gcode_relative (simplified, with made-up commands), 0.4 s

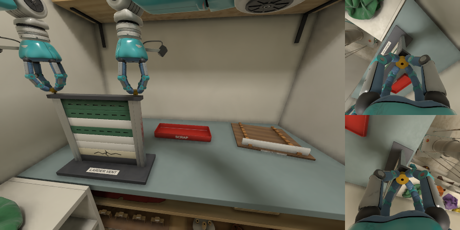R 534 19 311, -1 1 -100, -78 63 1, 21, tips 0 -17 122, 16 0 122, 0 17 122, -17 0 122. L 622 285 314, 0 0 -100, 44 90 0, 21, tips 0 17 123, 18 0 123, 0 -17 123, -16 0 123. Base. Head -12 21. Camera 168 -19 362, 91 -19 -36, -20 -98 0

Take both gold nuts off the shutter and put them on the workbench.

T1 G91 G1 X0.2 Y-0.1 Z0.5 A-0.4 B-0.4 C47.1 S5.7
T2 G91 G1 X-0.4 Y0.4 Z0.8 A-0.2 B-0.4 C47.1 S5.7
